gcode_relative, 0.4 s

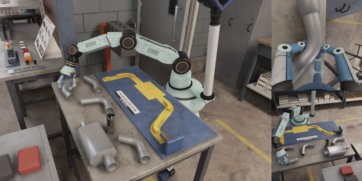R 681 -257 15, 47 25 -85, 81 -51 30, 22, tips 0 -34 145, 5 10 140, -7 9 141. Base. Camera 865 976 748, -43 -73 -53, -87 48 4

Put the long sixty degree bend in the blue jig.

G91 G1 X-14.6 Y22.9 Z52.6 A0.0 B0.0 C0.0 S6.7
M100 (thumb) 0.0 0.2 -0.9
M100 (index) 3.1 -0.6 1.2
M100 (middle) -3.4 -1.0 2.1
